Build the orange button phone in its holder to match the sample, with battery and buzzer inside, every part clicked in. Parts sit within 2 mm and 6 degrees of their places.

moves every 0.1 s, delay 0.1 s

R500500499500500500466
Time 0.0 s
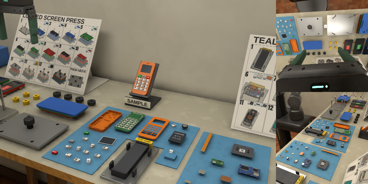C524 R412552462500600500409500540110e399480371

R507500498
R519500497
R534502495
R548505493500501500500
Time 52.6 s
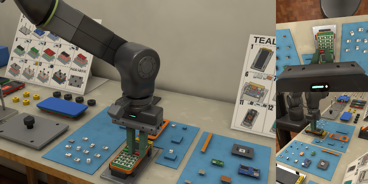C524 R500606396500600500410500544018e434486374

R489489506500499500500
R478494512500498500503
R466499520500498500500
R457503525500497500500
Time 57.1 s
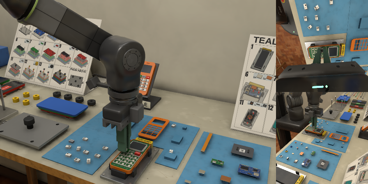C524 R492603397500600500544500590008e427484371

R499505499
R499503500
R499501500500500500505
hold
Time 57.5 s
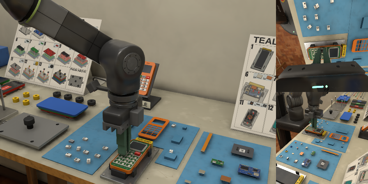C524 R492605397500600499544500590008e428484372

hold
hold
hold
R499497500
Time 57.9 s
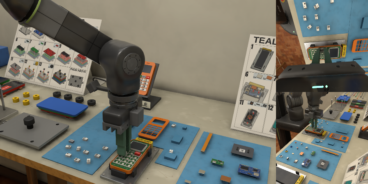C524 R492605397500600499544500590013e428484372

R498495499
R496496495
R495499492
R496505494
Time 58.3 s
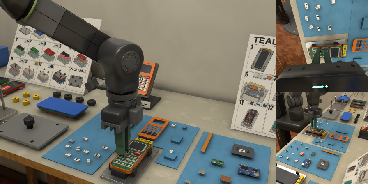C524 R491604396500600500544500590013e427484371

R498509497
R500507499
R500505500500500500500
hold
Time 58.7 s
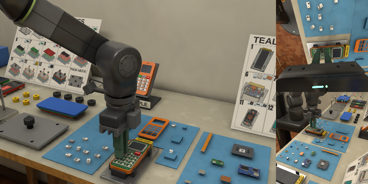C524 R491605395501600500544500590013e427484371

hold
R499498500
R498493500
R492493504
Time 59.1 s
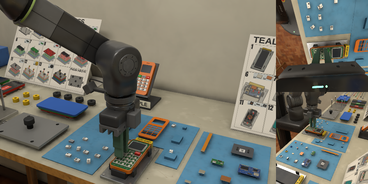C524 R491604395500600500544500590013e427484371

R483497509500500500504
R473502514
R467505517
R464508518
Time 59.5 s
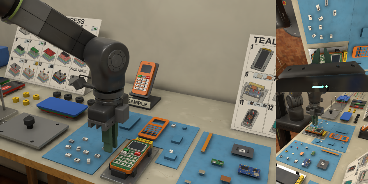C524 R482604399500600500544500590016e422482370

R465510517
R471510514
R478508511
R488505506
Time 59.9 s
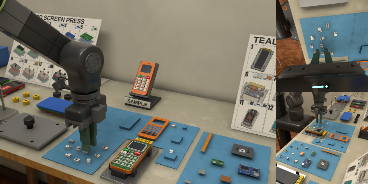C524 R468609407501600499544500590017e416482372

hold
hold
hold
hold
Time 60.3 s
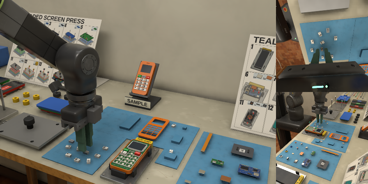C524 R467609407500600500544500590017e416482372

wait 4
R500505499
R500510499
R500508499
R499503500
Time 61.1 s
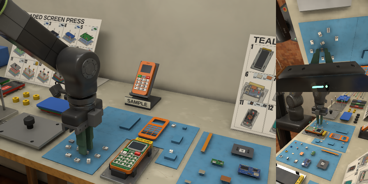C524 R467612407500600500544500590017e418482374

hold
hold
R500500499500500500491
hold
hold
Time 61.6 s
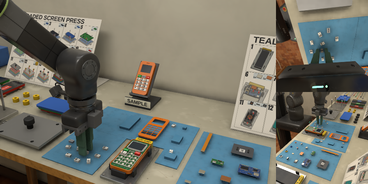C524 R467612407500600500544500590017e418482374

hold
R499499500500500500497
R499495500
R501490499
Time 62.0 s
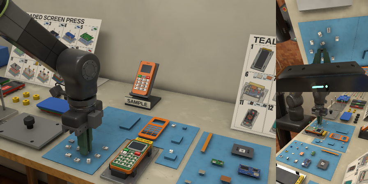C524 R467612407500600500544500590008e417482374

R511488495
R523488491
R535486486
R543483482
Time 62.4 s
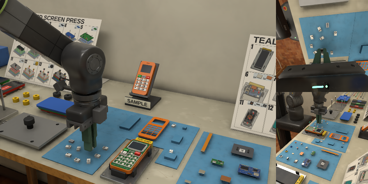C524 R472608405500600500544500590008e418482371

R547486480
R546491480
R538498484
R528502488
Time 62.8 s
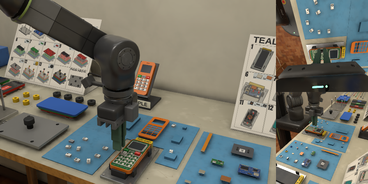C524 R492602397500600500544500590008e426483371

R514502493
R504500498
hold
hold
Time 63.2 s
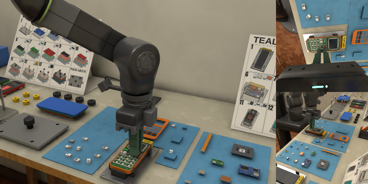C524 R500603393500600500544500590008e431485371

hold
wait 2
R498499500
hold
hold
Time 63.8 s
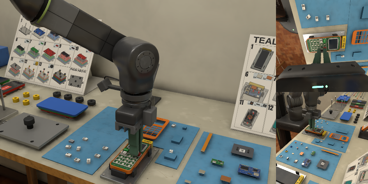C524 R499602394500600500544500590008e431485371

hold
R499502500
R499503500
R499504500
R499504500
